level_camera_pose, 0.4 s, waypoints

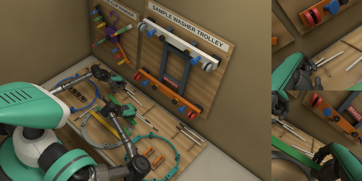R 31 1300 971, 14 98 11, 80 -18 57, 17, tips 16 32 124, 24 64 125, 7 64 125, -10 43 56, -22 42 51. L -22 1311 1160, 18 97 -15, -79 5 -61, 7, tips 17 -31 106, 18 -63 108, 6 -43 74, -10 -40 66, -21 -39 59. Base. Camera 2204, 4 75 67, 100 -6 0
R508825493514598511580482557017t500500500i500500500m500500500r500500500l500500500 L494828540518597485421505439007t500500500i500500500m500500500r500500500l500500500 B500500500

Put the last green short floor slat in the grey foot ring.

R490825473511599511571485569002t502521492i499490497m499490496r500499500 L512833521513599489431501427007i499500500l500500499
